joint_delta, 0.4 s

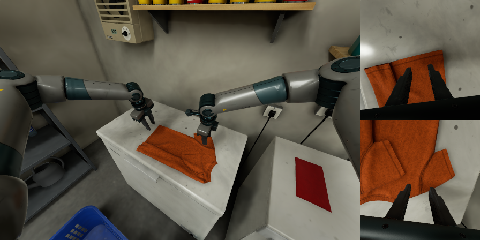R joints 104 16 -118 103 -96 68 18, 622 -56 105, 23 -10 -97, 91 -34 25, 42. L joints 101 45 -116 98 87 -59 -56, 685 275 100, 23 -9 -97, 91 -33 24, 38. Torso joints 747. Base. Head 9 40. Camera 141 14 632, 75 11 -65, 15 -99 0

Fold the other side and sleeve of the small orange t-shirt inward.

R427476542213635516209500 L451359521245623416356500 B500500500 E500500
